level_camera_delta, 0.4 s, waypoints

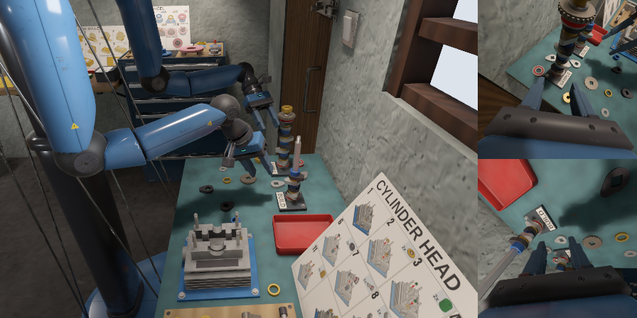R 54 483 693, 42 90 15, -88 37 30, 43. L 97 460 929, 38 64 -67, -87 0 -49, 50. Base. Camera 589, -1 54 84, 100 2 0

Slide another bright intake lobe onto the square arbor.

R505509517464446484500 L500500500500500500500 B500500500
